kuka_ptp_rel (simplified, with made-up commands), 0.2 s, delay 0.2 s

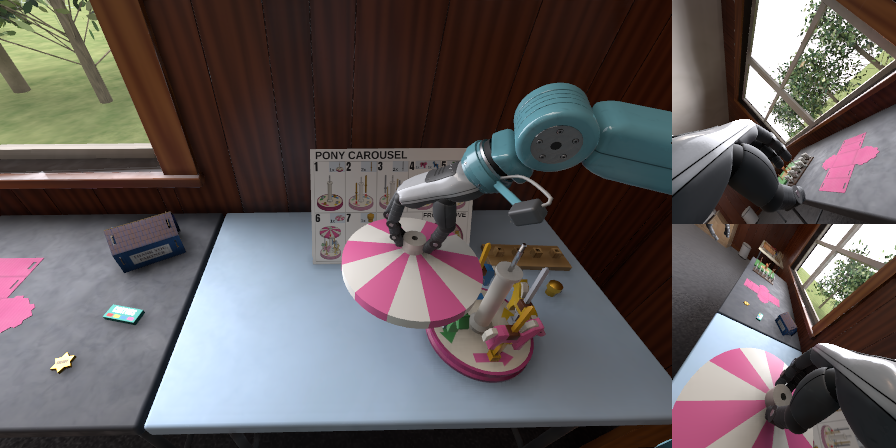R joints 93 82 -80 130 88 -59 10, 403 -266 310, 0 0 -100, 76 65 0, 26, tips 15 26 124, 21 67 125, 4 67 125. L joints 32 105 -73 140 -28 -72 126, 388 484 256, 57 31 -76, -67 -36 -65, 38, tips 15 -20 125, 21 -74 126, 4 -74 126. Torso joints 335. Base. Head -22 41. Camera 137 -31 639, 70 -28 -66, -37 -93 0

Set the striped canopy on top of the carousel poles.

R: PTP_REL {A1 1.03, A2 6.05, A3 3.00, A4 -6.02, A5 7.86, A6 -5.52, A7 -11.15}
R: GRIP(10.9)
